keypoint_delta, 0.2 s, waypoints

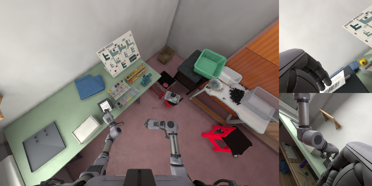R 62 837 24, -43 90 5, -89 -44 9, 0, tips 21 44 80, 20 48 125, 5 43 74, -11 40 66, -27 37 60. L -301 905 158, -40 71 57, 41 70 -59, 22, tips 15 -29 125, 22 -66 125, 5 -65 125, -11 -40 66, -27 -38 60. Base. Head 0 69. Camera 985, 0 93 36, 100 0 0

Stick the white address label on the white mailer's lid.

R500500500t500500500i500500500m500500500r500500500l500500500 L494502507497496505501502499t500500500i500500500m500500500r500500499l500500500 B500500500
